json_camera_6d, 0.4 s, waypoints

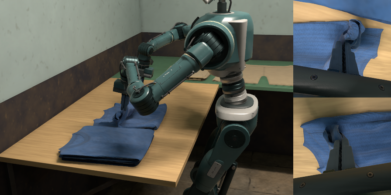R -39 -46 1893, -17 93 33, 96 23 -15, 2. L -101 44 1641, -15 91 39, -96 -23 15, 3. Base. Camera 1489, -3 -94 -33
{"right": {"position": [-0.039, -0.046, 1.893], "rotation": [0.220, -0.291, 0.931, 0.961, 0.230, -0.155], "gripper": 0.002}, "left": {"position": [-0.101, 0.044, 1.641], "rotation": [-0.226, 0.350, -0.909, -0.962, -0.227, 0.152], "gripper": 0.003}, "base": [0.000, 0.000, 0.000]}

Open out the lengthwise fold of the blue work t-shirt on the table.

{"right": {"position": [-0.022, -0.046, 1.890], "rotation": [0.219, -0.291, 0.931, 0.959, 0.242, -0.150], "gripper": 0.000}, "left": {"position": [-0.086, 0.044, 1.638], "rotation": [-0.225, 0.343, -0.912, -0.960, -0.237, 0.148], "gripper": 0.000}, "base": [0.000, 0.000, 0.000]}
